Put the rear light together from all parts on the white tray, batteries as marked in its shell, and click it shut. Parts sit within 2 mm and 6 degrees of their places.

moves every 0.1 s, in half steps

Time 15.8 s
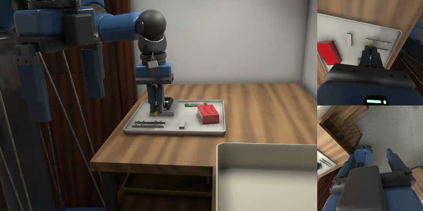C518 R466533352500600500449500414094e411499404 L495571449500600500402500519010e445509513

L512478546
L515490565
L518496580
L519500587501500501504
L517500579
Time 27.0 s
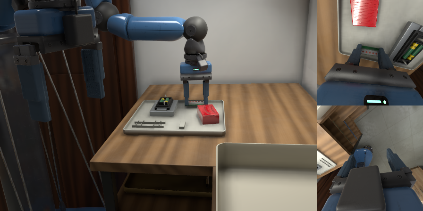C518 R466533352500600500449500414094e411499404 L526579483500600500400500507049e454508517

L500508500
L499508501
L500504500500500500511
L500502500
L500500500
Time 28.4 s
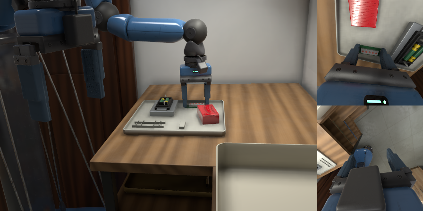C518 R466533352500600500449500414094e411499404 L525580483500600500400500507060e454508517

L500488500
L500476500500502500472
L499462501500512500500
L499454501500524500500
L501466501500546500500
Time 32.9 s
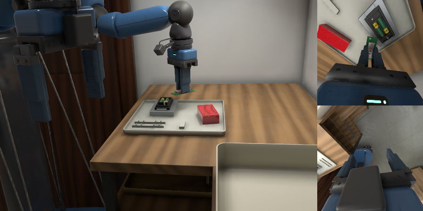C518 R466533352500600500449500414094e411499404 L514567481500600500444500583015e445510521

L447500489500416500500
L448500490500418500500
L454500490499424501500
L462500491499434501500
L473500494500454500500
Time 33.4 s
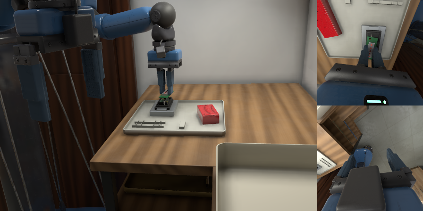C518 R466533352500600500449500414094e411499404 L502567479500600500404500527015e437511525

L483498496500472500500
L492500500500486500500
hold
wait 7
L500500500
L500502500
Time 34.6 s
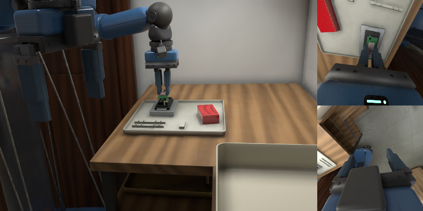C518 R466533352500600500449500414094e411499404 L500567479500600500402500518015e436511526

L500506500
L500510500
L500512500
L500512500
L500510500
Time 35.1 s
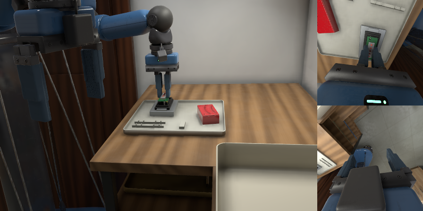C518 R466533352500600500449500414094e411499404 L500569479500600500402500518015e436511526

L500510500
L500508500
L500504500
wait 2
L500500500500500500512
hold
L500498500
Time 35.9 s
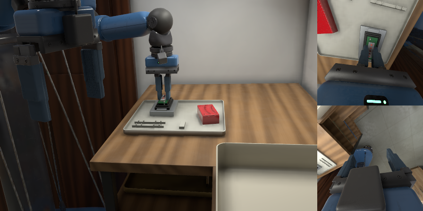C518 R466533352500600500449500414094e411499404 L500571479500600500402500518018e436511526

hold
hold
hold
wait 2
L500490500
L500480500500500500539
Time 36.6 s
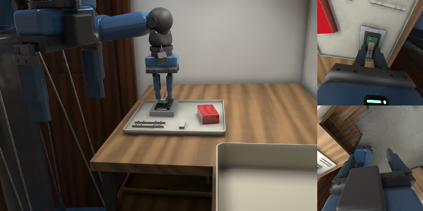C518 R466533352500600500449500414094e411499404 L500570478500600500402500518027e436511526

L500480500
L503486497
L513492491500498500500
L528496480500494500500
L547500466500490500500
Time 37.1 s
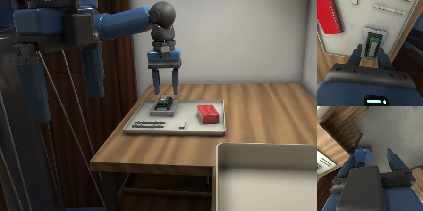C518 R466533352500600500449500414094e411499404 L503567476500600500401500516054e439511523

L566500454500486500500
L581500444500482500500
L588500437500482500500
L580498442500484500500
L563498454500486500500
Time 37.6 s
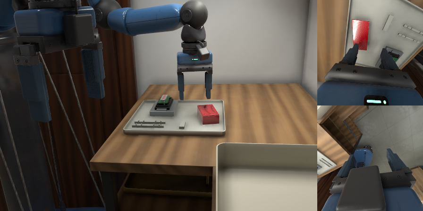C518 R467533352500600500449500414094e411499404 L524567461499600501400499501066e460505508

L543500470499490499500
L525502483
L510500493499498499500
L501498499
hold
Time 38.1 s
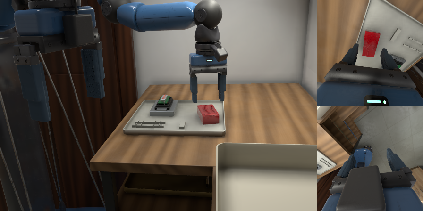C518 R466533352500600500449500414094e411499404 L531567456500600500400500496066e467501503

hold
L500500500
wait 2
L500504500
L500512500
L500522500
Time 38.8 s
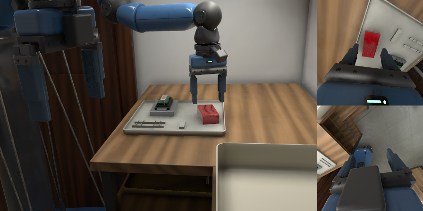C518 R466533352500600500449500414094e411499404 L531569456500600500400500496066e467501503

L500530500
L500534500
L500532503500500500467
L500524503
L500514500
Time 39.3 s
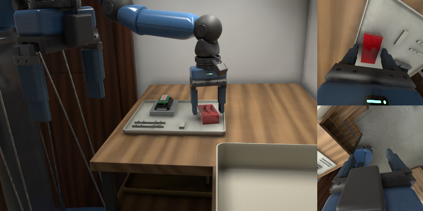C518 R467533352500600500449500414094e411499404 L531577457500600500400500496066e468500502

hold
hold
hold
hold
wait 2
L499494501
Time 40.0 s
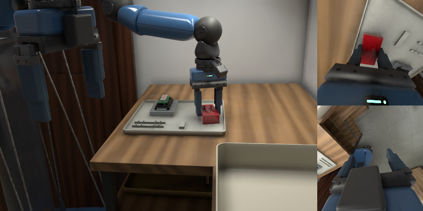C518 R466533352500600500449500414094e411499404 L531578456500600500400500496045e468500502

L499484501
L500468500
L500456500
L499450501
L497452503
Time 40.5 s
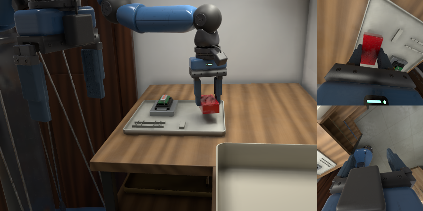C518 R466533352500600500449500414094e411499404 L531570456500600500400500496045e466501503

L488464511500504500500
L473478521500506500500
L453492537501510501500
L435498550501514501500
L417500563500516500500
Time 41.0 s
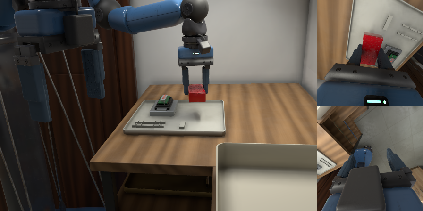C518 R467533352500600500449500414094e411499404 L521563464500600500400500504045e456507511

L410500567500518500500
L419500562500516500500
L435500550501514501500
L457500533501510501500
L476500519
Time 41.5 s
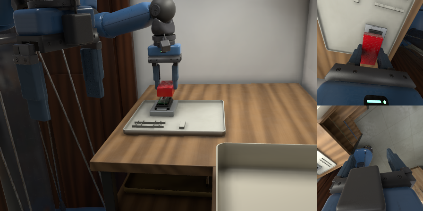C518 R466533352500600500449500414094e411499404 L502563479500600500402500518045e437511525

L488500508500502500500
hold
L500500500
hold
hold
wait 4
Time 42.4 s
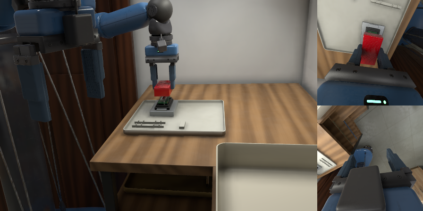C518 R466533352500600500449500414094e411499404 L500563480500600500402500519045e435511526

L497504497497500497500
L495510494495500494500
L493516495492500491500
L495520497491500490500
L499518499
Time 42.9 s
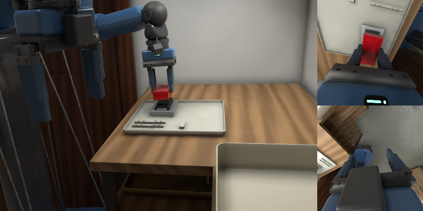C518 R466533352500600500449500414094e411499404 L499567479506600495402507518045e431511529

L500516500
L500512500
L501508499
hold
L502500496
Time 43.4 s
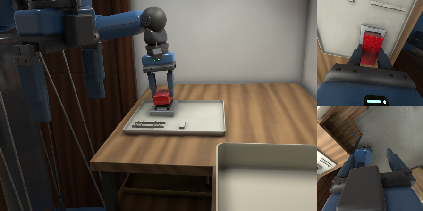C518 R467533352500600500449500414094e411499404 L500570479507600494402508518045e431511529

L502500496
L502500496501500501500
L503500497504500504500
L503502497507500507500
L503502497508500509500
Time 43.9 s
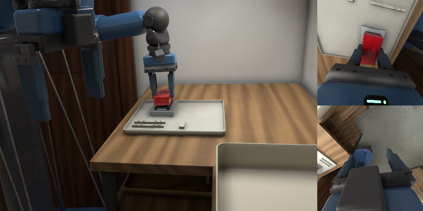C518 R466533352500600500449500414094e411499404 L500570478503600498402504518045e434511527

L503502497504502507500
L501504499501500504500
L500504500500500500500
L500504500
hold
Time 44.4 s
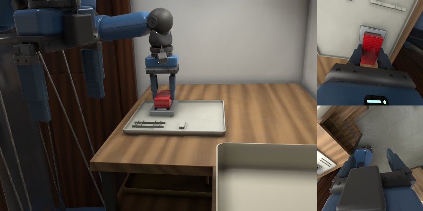C518 R466533352500600500449500414094e411499404 L500571478500600500402500518045e436511526

L500500500
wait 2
L500504500
L500506500
L500514500
L499520501
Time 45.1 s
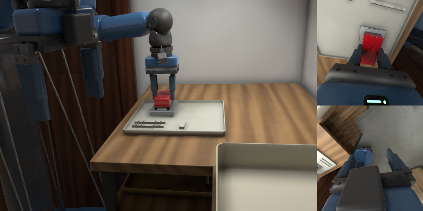C518 R466533352500600500449500414094e411499404 L500571478500600500402500518045e436511526

L499528501
L499534501
L499538501
L499540501
hold
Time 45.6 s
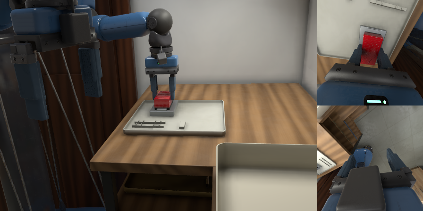C518 R466532352500600500449500414094e411499404 L500571478500600500402500518045e436511525

hold
L499534501
L499528501
L499516501
L499504501
L499498501
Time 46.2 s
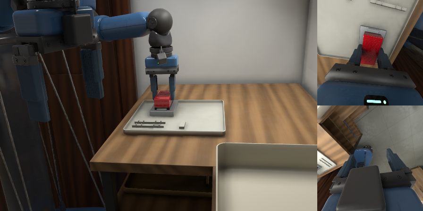C518 R466533352500600500449500414094e411500404 L500571478500600500402500518045e436511526

L499494501
L499492501
hold
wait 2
L500496500500500500521
L499498499
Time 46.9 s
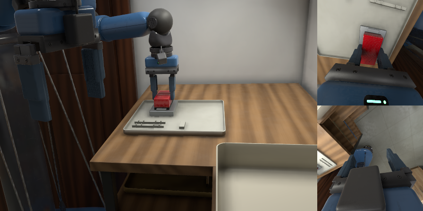C518 R467533352500600500449500414094e411499404 L500571479500600500402500519045e435511526

hold
L500498500
hold
hold
hold
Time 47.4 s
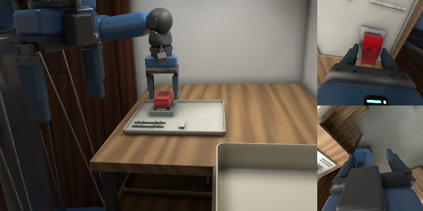C518 R466533352500600500449500414094e411499404 L500571479500600500402500519066e435511526

hold
L499490501
L499476501500500500528
L496454501
L491434505
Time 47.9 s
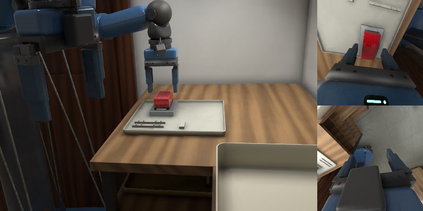C518 R467533352500600500449500414094e411499404 L499563479500600500402500519076e435511526

L479430516
L466436525
L453456534
L444478539
L445492541
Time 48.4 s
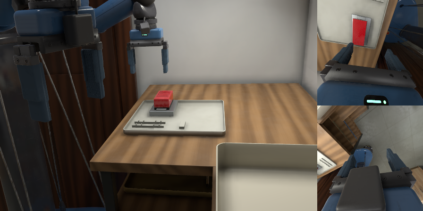C518 R466533352500600500449500414094e411499404 L488551487500600500402500519094e427511532

L453498534
L468500524
L482500513
L493502507
hold
